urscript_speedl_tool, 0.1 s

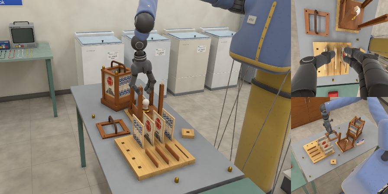R 7 527 1224, 10 98 15, 90 -16 41, 24, tips 0 -24 176, 15 22 178, -15 22 178. Base. Camera 1620, 2 42 91, 100 -4 0

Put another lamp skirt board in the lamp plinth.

speedl(in_tool([-0.269, -0.070, 0.045, 0.10, 0.00, 0.01]), a=5)
rq_move(215)
set_thumb([0.000, 0.000, 0.000])
set_index([0.000, 0.000, 0.000])
set_middle([0.000, 0.000, 0.000])
set_base([0.000, 0.000, 0.00])
